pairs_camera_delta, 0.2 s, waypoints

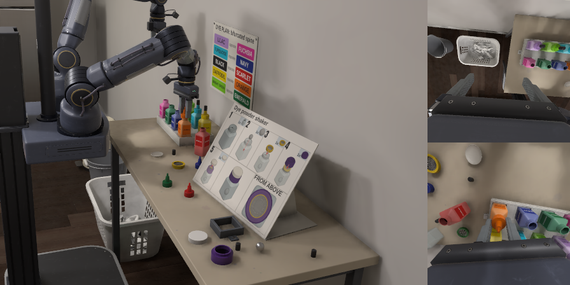R -114 -116 2008, -6 93 35, -61 -31 73, 30. L -258 -434 2296, -6 93 36, 39 35 -85, 110. Base. Camera 1582, 6 -93 -36

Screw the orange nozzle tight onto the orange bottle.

R: position x=+0 y=+3 z=+2 grip=-30 | L: position x=+0 y=+0 z=+0 rotation rx=+0.0 ry=+0.0 rz=+0.0 | base forward=+0 left=+0 turn_left=+0.0
